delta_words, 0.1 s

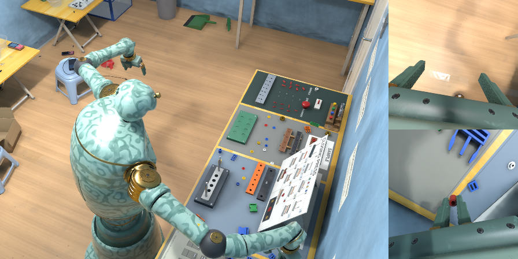R 351 1421 642, 1 100 0, -43 0 90, 15. L -332 1381 1763, 9 97 24, 93 0 -38, 110. Base. Camera 1479, 1 73 68, 100 -1 0

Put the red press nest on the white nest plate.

R left 19 up 29 away 30 tipaway 0 close 15 L right 0 B500500500
